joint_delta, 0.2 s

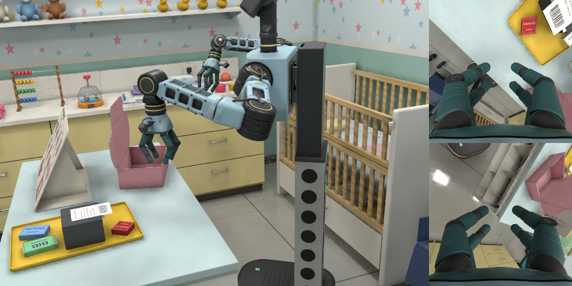R joints 79 95 -67 120 -62 78 135, 395 -301 1078, 18 47 -86, 29 81 51, 37, tips 19 -27 131, 19 27 131, -19 27 131, -19 -27 131. L joints 117 113 -99 118 -91 109 1, 291 495 1039, 0 0 -100, 100 -9 0, 33, tips 19 25 131, 19 -24 131, -19 -25 131, -19 24 131. Torso joints 714. Base. Camera -219 1592 1481, 28 -90 -32, -96 -28 -5

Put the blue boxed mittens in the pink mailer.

R500497500498499502502499t500500500i500500500m500500500r500500501 L500499499498500499500499i500500500m500500500r500500500 B488544428
